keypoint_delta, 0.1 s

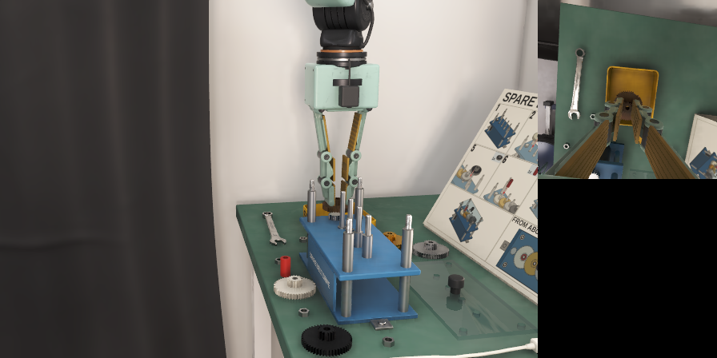R 130 295 1033, 0 100 0, 99 0 16, 18. Base. Camera 370, 0 25 97, 100 0 0

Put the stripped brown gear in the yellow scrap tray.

R502502501516500503482500497 B500500500
